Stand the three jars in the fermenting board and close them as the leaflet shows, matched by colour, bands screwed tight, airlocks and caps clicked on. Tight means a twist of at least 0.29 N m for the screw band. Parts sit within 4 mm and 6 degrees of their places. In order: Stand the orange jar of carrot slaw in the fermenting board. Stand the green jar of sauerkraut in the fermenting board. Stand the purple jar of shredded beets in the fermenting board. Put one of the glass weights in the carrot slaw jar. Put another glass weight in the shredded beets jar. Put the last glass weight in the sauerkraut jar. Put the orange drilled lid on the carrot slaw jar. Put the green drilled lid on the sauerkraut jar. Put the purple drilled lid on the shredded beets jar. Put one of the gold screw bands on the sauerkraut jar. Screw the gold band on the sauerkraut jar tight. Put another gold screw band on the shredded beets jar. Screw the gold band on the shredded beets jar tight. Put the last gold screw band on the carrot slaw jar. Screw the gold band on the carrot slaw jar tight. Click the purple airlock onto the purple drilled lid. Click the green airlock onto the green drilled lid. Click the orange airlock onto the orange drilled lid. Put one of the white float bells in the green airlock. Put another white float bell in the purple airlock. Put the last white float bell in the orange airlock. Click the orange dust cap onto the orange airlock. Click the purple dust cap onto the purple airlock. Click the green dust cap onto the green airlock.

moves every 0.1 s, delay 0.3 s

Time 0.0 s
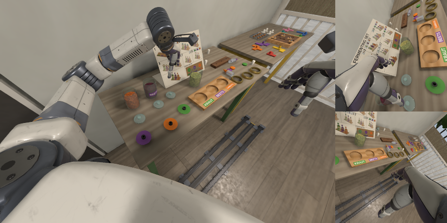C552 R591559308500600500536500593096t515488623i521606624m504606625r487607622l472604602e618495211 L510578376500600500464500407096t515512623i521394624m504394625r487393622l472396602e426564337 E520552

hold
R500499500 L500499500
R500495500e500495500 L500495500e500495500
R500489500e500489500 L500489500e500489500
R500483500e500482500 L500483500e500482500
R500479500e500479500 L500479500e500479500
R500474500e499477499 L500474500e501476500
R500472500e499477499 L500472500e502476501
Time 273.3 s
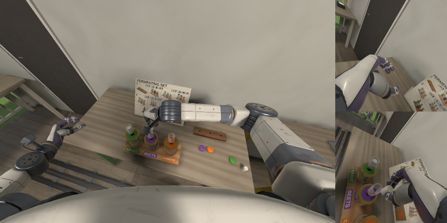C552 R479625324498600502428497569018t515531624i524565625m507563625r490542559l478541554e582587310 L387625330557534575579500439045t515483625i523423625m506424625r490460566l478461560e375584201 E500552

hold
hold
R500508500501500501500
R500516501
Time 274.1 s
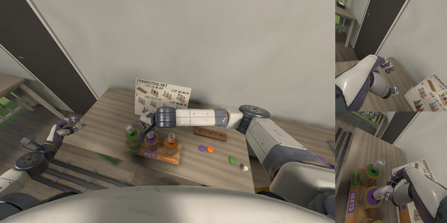C552 R477632323497600503428496569018t515531624i524565625m507563625r490542559l478541554e580591308 L387624330557534574579500439045t515483625i523423625m506424625r490460566l478461560e374584201 E500552

R500501500501500500500
hold
hold
hold
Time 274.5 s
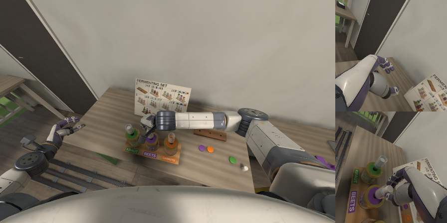C552 R477634323496600503428495569018t515531624i524565625m507563625r490542559l478541554e581592307 L387624330557534574579500439045t515483625i523423625m506424625r490460566l478461560e374584201 E500552

Rt500503499m500498499
Rt500499500i500499500m500499500
Rt500498500i500502500m500502500
Rt500496500i500505500m500504500
Rt500491500i500510500m500509500r500500502l500500501
Rt500491500i500507500r500498503l501499503
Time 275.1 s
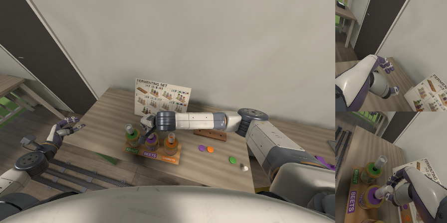C552 R477634323496600504428495569019t515530625i524565625m507564625r490542559l478541554e580593307 L387624330557534574579500439045t515483625i523423625m506424625r490460566l478461560e374584201 E500552

Rt500494500i500503500m500505500r500499505l501498503
Rt500498500m500501500r500499504l501499503
Rr500500502l500500502
Rr500500502l500500502
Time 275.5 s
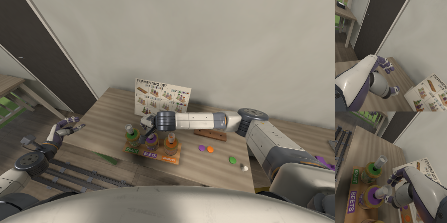C552 R477634323496600504428495569037t515521625i524573625m507573625r490540562l479539557e580593307 L387624330557534574579500439045t515483625i523423625m506424625r490460566l478461560e374584201 E500552

Rt500501500
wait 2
Re500507496
Re498523486
Re494537477
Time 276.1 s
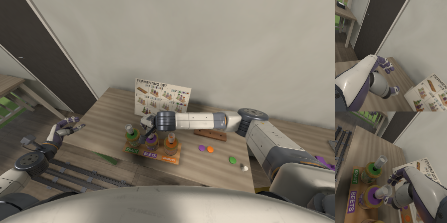C552 R477634323497600504428495569036t515521625i524573625m507572625r490540566l479539559e580593307 L387624330557534574579500439045t515483625i523423625m506424625r490460566l478461560e374584201 E500552

Re491541472
Re488540470
Re485538468
Re482537467
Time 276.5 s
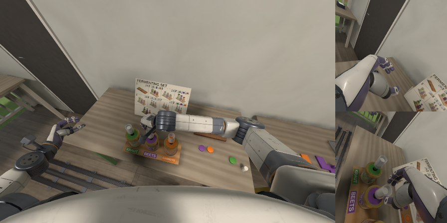C552 R477634323496600503428495569036t515521625i524573625m507572625r490540566l479539559e579604300 L387624330557534574579500439045t515483625i523423625m506424625r490460566l478461560e374584201 E500552

Re479534466
Re476531465
Re473528464
Re470525463
